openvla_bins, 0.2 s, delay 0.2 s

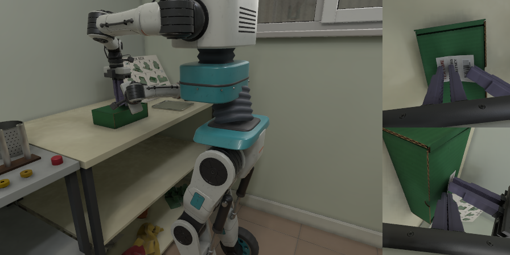R -298 -114 1166, -35 5 93, -37 -93 -9, 0. L -342 -122 1203, 1 94 33, 85 17 -49, 12. Base. Camera 1143, -1 -94 -33

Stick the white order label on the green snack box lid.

129 126 127 128 128 128 30 128 129 128 128 128 128 24 128 128 128
